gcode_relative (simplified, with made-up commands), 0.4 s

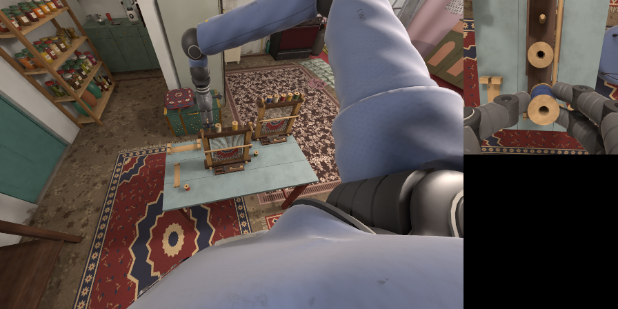R 749 -165 436, 0 1 -100, -98 22 0, 22, tips 0 -23 176, 15 22 178, -15 22 178. Base. Head -23 53. Camera 126 -35 995, 54 -23 -81, -40 -92 0

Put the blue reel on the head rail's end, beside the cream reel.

G91 G1 X5.8 Y-1.3 Z-5.0 A0.0 B-0.1 C0.7 S7.7
